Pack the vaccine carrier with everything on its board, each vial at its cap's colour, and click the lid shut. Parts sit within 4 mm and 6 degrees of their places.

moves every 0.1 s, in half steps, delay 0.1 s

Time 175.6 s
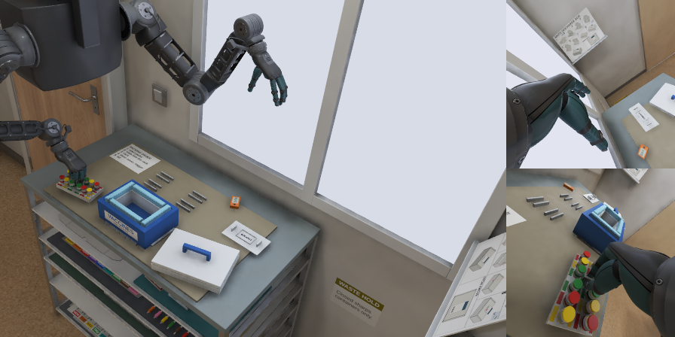C537 R367799603500600500586500448000t515539624i516554626m506544565r490541557e288716554 L531685594500600500422500563096t515512623i521394624m504394625r487393622e475711644

R500456500t502511496m500501498r500501499
R502442500
R504428497
R513420494500502500500
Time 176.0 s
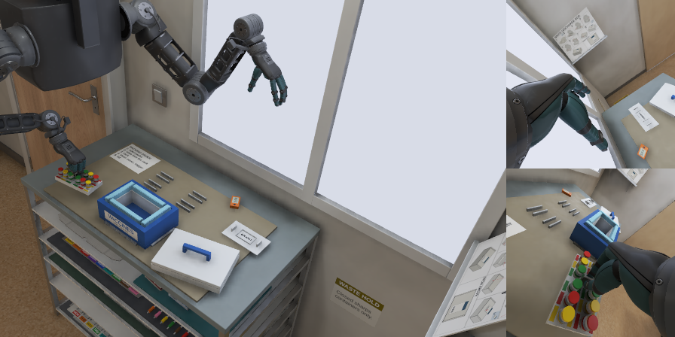C537 R368788603500600500586500448000t515539624i516554626m506545563r490542556e285713553 L531685594500600500422500563096t515512623i521394624m504394625r487393622e475711644

R524418488e493494497
R541426478500504500500e506506499
R556440467500504500500
R569458463500506500500
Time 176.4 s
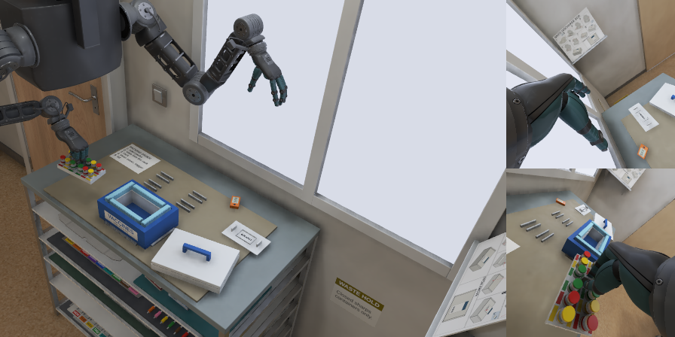C537 R374772599500600500584500446000t515539624i516554626m506545562r490542556e284712552 L531686594500600500422500563096t515512623i521394624m504394625r487393622e475711644

R575474460498506498500
R579488458500506498500
R578496456500506500500
R580498455500506500500e554538510
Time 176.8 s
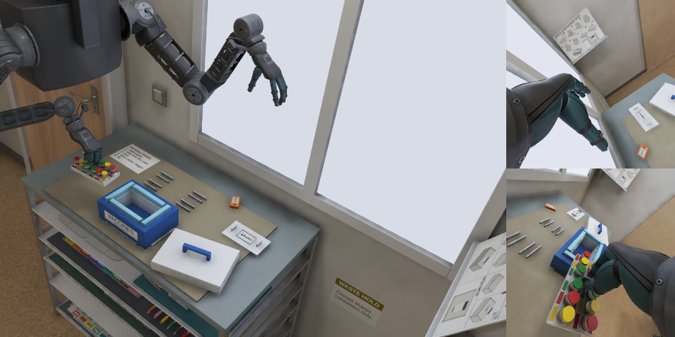C537 R390768590500600500582500443000t515539624i516554626m506545562r490542556e290718555 L531686594500600500422500563096t515512623i521394624m504394625r487393622e475711644

R580498457500506500500e560538507
R580498455500506498500e562536507
R578498456500506498500e562532509
R579500458500506500500e564530508
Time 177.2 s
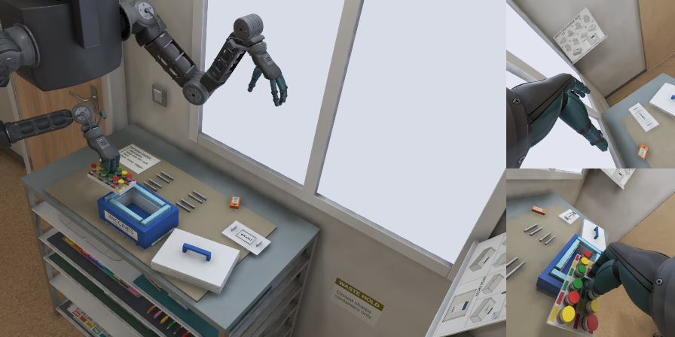C537 R407768581500600500579500439000t515539624i516554626m506545562r490542556e302726557 L531686594500600500422500563096t515512623i521394624m504394625r487393622e475711644

R579502458500508500500e568526506
R577508458
R569514461498506500500
R556522469
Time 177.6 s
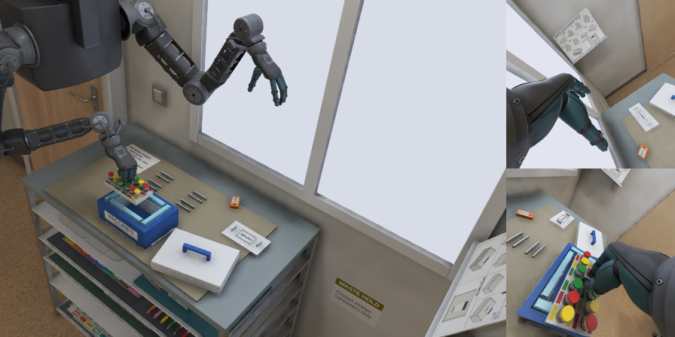C537 R423770572499600500577500436000t515539624i516554626m506545562r490542556e316731559 L531685594500600500422500563096t515512623i521394624m504394625r487393622e475711644

R539528480500504498500
R520526487
R507518495
hold
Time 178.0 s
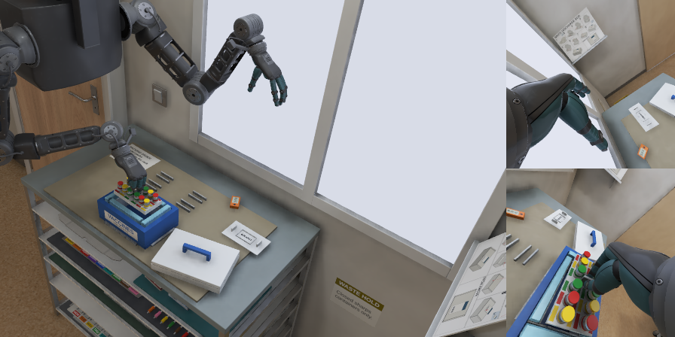C537 R430775568500600500575500434000t515539624i516554626m506545562r490542556e324733559 L531686594500600500422500563096t515512623i521394624m504394625r487393622e475711644

R500502500
hold
hold
hold
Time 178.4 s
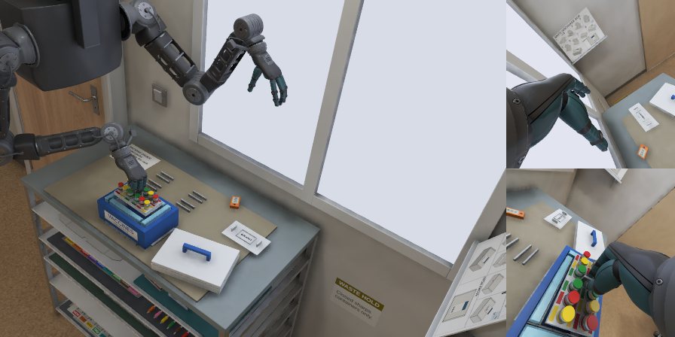C537 R430776568500600500575500434000t515539624i516554626m506545562r490542556e324733559 L531686594500600500422500563096t515512623i521394624m504394625r487393622e475711644

hold
hold
R498498500
R496500501497500496500
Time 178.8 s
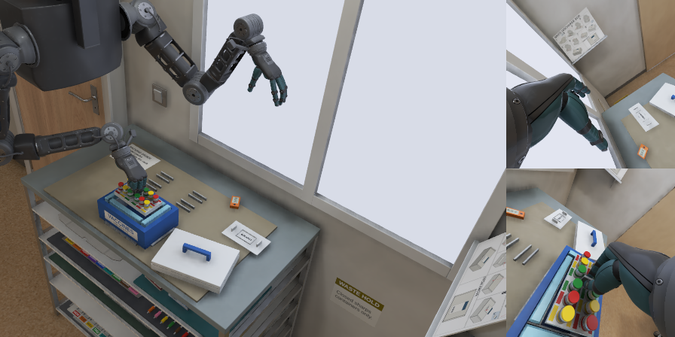C537 R430776568500600500575500434000t515539624i516554626m506545562r490542556e324733559 L531686594500600500422500563096t515512623i521394624m504394625r487393622e475711644

R496508503
R496516503497502496500
R498520500
R498522500
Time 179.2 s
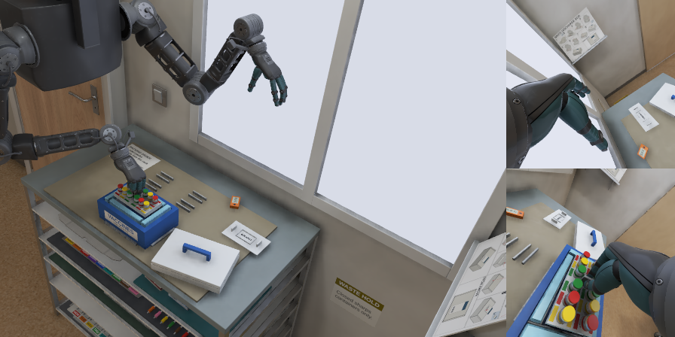C537 R430779569503600498574497433000t515539624i516554626m506545562r490542556e322733559 L531685594500600500422500563096t515512623i521394624m504394625r487393622e475711644

R500514498
R500504500
hold
hold
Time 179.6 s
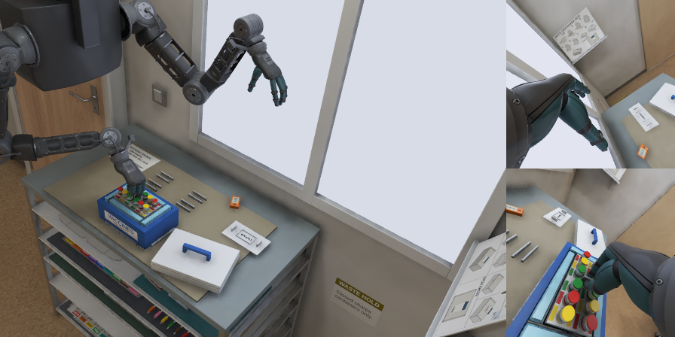C537 R430781568503600498574496433000t515539624i516554626m506545562r490542556e322733559 L531685594500600500422500563096t515512623i521394624m504394625r487393622e475711644

hold
hold
hold
R500500500
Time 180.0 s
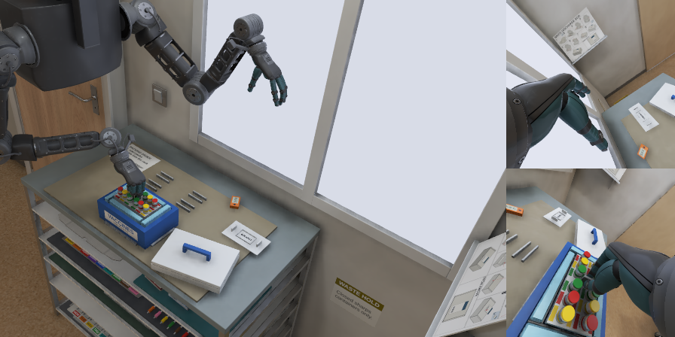C537 R430781569503600498574496433000t515539624i516554626m506545562r490542556e322733559 L531686594500600500422500563096t515512623i521394624m504394625r487393622e475711644

R500506500
R500510500498500498500
R500510500
R500508500
